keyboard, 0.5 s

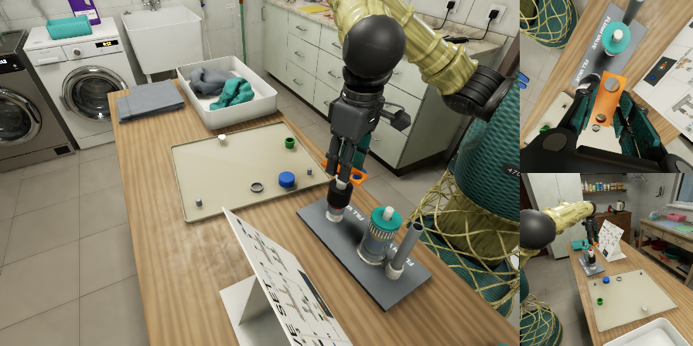R 162 379 436, -1 100 0, -72 0 -70, 35. Camera 612, -2 67 74, 100 3 0

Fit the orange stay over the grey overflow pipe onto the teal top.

> d80 f1 s76 e11 x10
